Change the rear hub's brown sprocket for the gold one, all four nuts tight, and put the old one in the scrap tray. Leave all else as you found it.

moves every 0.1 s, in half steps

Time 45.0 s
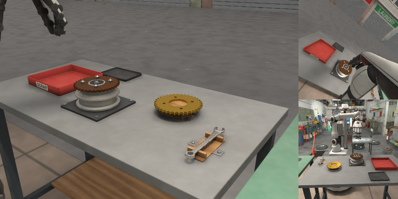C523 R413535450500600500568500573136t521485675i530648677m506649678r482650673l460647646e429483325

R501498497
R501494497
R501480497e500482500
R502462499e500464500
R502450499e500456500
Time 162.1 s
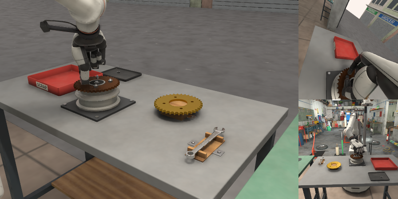C523 R443581478499600500474500597007t524546654i525587657m509563595r486559582l469558575e380471393

R499498496503574497500m500500503r500499504
R499498496503566497500m500500503r500500503l500501504
R499498496501556497500m500500503r500500503l501500502
R497498497501548497500r500500503l501500503
R497498499501540496500m500500503r500500503
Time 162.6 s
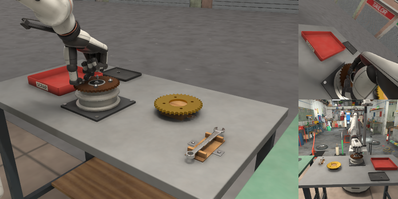C523 R443581477499600502540499592008t524546654i525588657m509562602r486558590l470556583e366470383

R497498499499534496500m500500503
R499498498499530498500r500499502l500500501
R499498498499526498500
R497498499499524498500r500499501
R500498500501524497500
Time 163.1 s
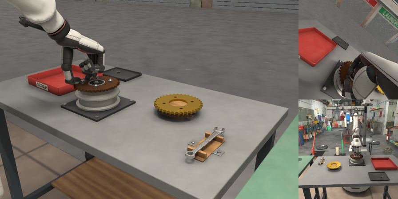C523 R443581477501600502563498578008t524546654i525588657m509562605r486557593l469556585e363470379

R500500500499524498500
R497500499500526500500
R499500498500530500500
R499500498500534500500
R499498498499540498500
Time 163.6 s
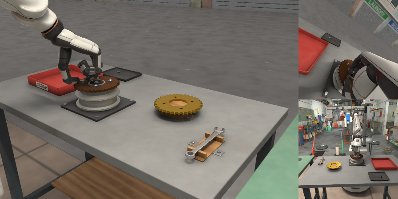C523 R442581477501600503583498556008t524546654i525588657m509562605r486557594l469556585e363470378

R499498498497546499500
R499500498497558499500
R497502499499570498500
R497500499499580498500
R498500501497590499500
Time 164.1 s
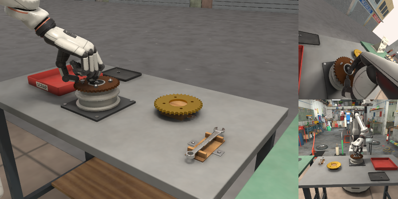C523 R442581477503600503600497500008t524546654i525588657m509562605r486557594l469556585e369470386

R496502501496594501500
R494504502496600501500
R496504499496604501500
R496504499497604503500
R496504501497604503500
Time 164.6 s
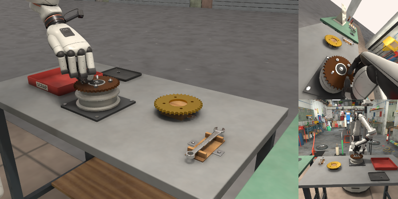C523 R441581477504600499558497419008t524546654i525588657m509562605r486557594l469556585e380475414

R496504501497604503500
R496504501498604505500
R497504503500606506500
R499504503499596504500
R498502501499572504500
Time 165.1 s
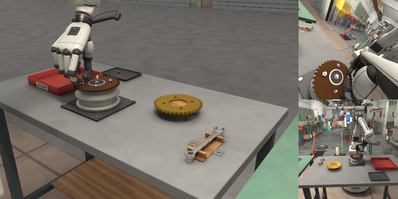C523 R441581478501600495467496406008t524546654i525588657m509562605r486557594l469556585e396487430

R498500501501548504500
R497498499503522503500
hold
hold
hold
Rt500505501i501495500
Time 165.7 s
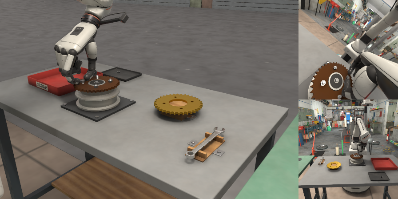C523 R441582478498600496447496416008t524546654i525588657m509562605r486557594l469556585e399488430

R499500498501498502500
Rt500504500i501495500
R499498498500498500500t500499500i500495500
R499498498t500498500i500495500
Rt500498500i500495500
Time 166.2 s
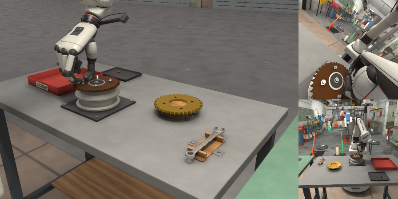C523 R441582478498600496448495415002t524548655i526581657m509562605r486557594l469556585e399488430

R499498498500498500500t500501499i500499499
R499498498500494500500t501504498i501497497m500500498r500501498l501500498
R499500498500480500500t501505498i501496497m500499495r500500496l501501496
R499500498500458500500t500504499r500500496
R499498496502428499500m500500495r500500496l501501496
